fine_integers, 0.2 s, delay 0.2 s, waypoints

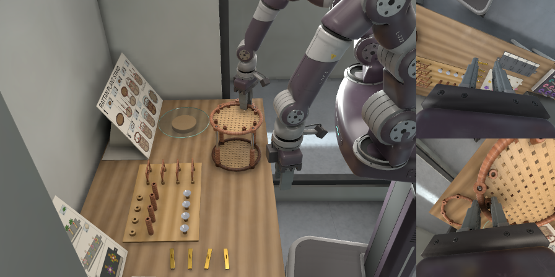R 453 -225 193, 0 0 -100, 39 92 0, 25. L 292 269 309, 0 0 -100, -34 94 0, 32. Base. Camera 302 963 1010, 19 -75 -63, -98 -21 -5
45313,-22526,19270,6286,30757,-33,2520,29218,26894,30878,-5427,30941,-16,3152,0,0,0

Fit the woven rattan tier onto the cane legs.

45291,-22426,17448,6281,30755,15,0,30627,26597,29048,-3964,31170,-15,2852,-26,-42,7
